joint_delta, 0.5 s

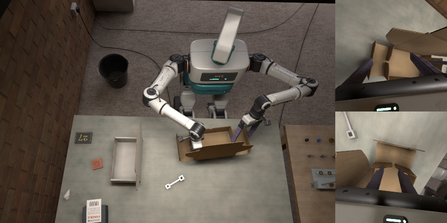R joints 109 32 -97 85 -74 93 -46, 507 -157 85, 1 0 -100, -99 -16 -1, 48. L joints 112 45 -88 115 -88 78 -80, 482 113 144, 42 -23 -88, 38 -84 40, 126. Torso joints 204. Base. Camera 895 -317 1518, -39 1 -92, 2 100 1

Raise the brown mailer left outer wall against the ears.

R491498494494498497496501 L421534433580318435418500 T499 B500500500
